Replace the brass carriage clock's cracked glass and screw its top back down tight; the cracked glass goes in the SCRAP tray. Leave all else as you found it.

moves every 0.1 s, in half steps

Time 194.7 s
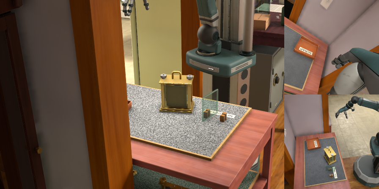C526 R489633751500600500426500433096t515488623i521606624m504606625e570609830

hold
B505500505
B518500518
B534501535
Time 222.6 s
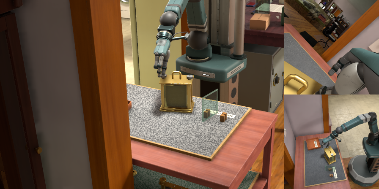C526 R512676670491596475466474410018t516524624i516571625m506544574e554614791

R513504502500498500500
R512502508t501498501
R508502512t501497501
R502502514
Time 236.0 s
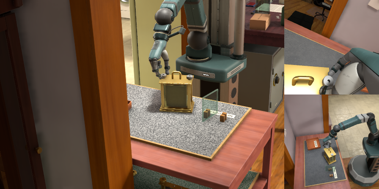C526 R514681677527595484427509432015t516525624i516568625m507544569e552615789

R496508514441576459500m499500505
R497508515440558464500m500500502
R499506514447540475500m500500502
R498502507467520486500
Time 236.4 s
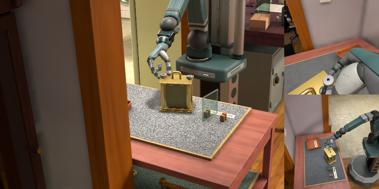C526 R514681678531569435406510466016t516525624i515569625m506543573e556611800

R498500501488508495500
R499500498
hold
Rt499505500i500496500
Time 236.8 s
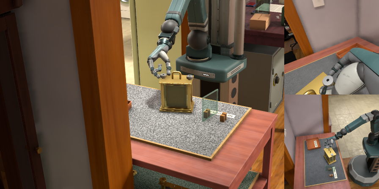C526 R513681678531564430406511469016t516525624i515569625m506543574e556611800

hold
R500500500503498500500i500496500
R500498500504498502500t500504500i500496500
R499498498510494505500t500501500i500499500
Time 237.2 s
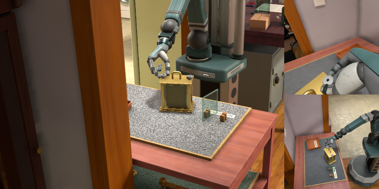C526 R513681678531566432406511468010t515529625i515565626m506543574e556611800

R498496494526482512500t501505498i501494498m500500499
R499494490547468521500t501511497i502489497m500500497
R501492486559446531500t501514496i502487496
R503492485561428540500t501514496m500500497
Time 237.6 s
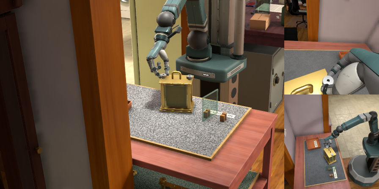C526 R513681678532587462414509449009t515530624i516563625m506543572e554613794

R507494486552416545500t502515496m500500497
R508496488542408548500m500500497
R509498492530404550500m500500497
R512500495522402553500m500500497
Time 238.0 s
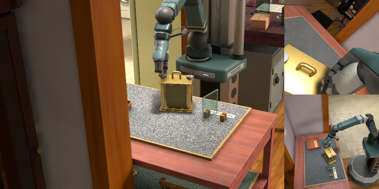C526 R514680677501600510467510406008t516530624i516563625m506543568e550617783

R513500500511404556500
R514502501504410557500t500514496m500500497
R512502505496426551500
R510504505493448541500
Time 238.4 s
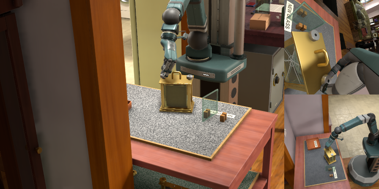C526 R514681677459591500522510403008t516530624i515563625m507543564e553615787

R505502503495472522500m500501498
R501500502499490508500
hold
R500500500
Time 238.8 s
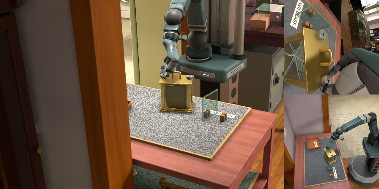C526 R515681677453588495530510405009t516530624i515563625m507544563e555614789

R499500498500502497500t500511497i502491498
R499500498500506494500t500504499i501497499
R499500498504514489500t500499500i500501500
R495498497506534474500t500497500i499503500
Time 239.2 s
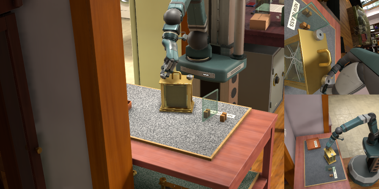C526 R515681677456590498525510404011t516529624i516564625m507544563e554615788

R492498494506554458500t500497500i499503500
R489498496502570451500i500502500
R489498499497580450500
R489498502487586451500
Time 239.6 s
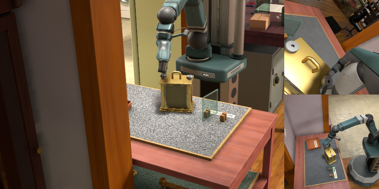C526 R514681677497599511473510404015t515526624i515567625m507544563e551618783

R488500505479590452500t500499500m500499505
R489500509471592451500i500501500m500499506
R491502511462588453500m500500506
R496504514449582457500i500501500m500500502
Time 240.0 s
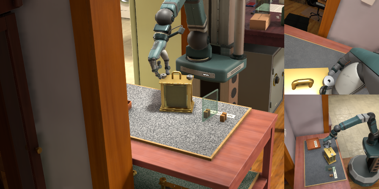C526 R514681677529593477422510438015t515525624i515568625m507544569e552615789

R496506517439576457500m500500502
R497506515439558466500i500501500m500500502
R498508513447540475500
R498504507467522486500m500500502
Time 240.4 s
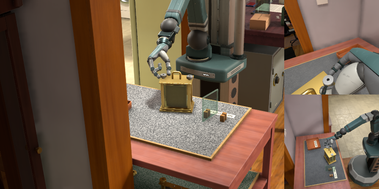C526 R514681679531566432406510468016t515525624i516569625m507543571e556611800

Rm500500502
Rm500500502
R499500498500500500500m500500502
R500500500
Rt500505500i500497500
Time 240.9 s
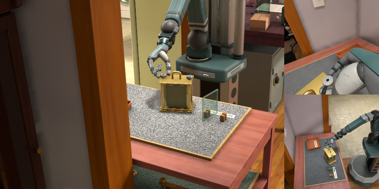C526 R513681678530564430406510469016t515525624i516569625m507543573e556611801

hold
R499498498503498500500t500505500i500497500
R499498498504498502500t500504500i500496500
R500498497510494505500t500499500
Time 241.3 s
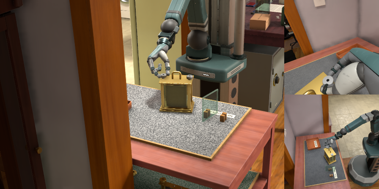C526 R513681678531566432406510468010t515529625i516565625m507543574e556611800

R500496494526482512500i500499500
R499496490545468519500t500507498i500496499
R501494486559448531500t501513497i501491498m500500497
R503494485561428540500t501517495i502487496
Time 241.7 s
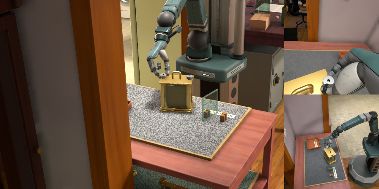C526 R514681678531590469418509444009t515530624i515564625m507543572e554613794

R504494486553414547500t501515496m500500497
R506496489542408548500t501516496i502487496m500500497
R509498492530404550500m500500497
R512500495522402553500m500500497
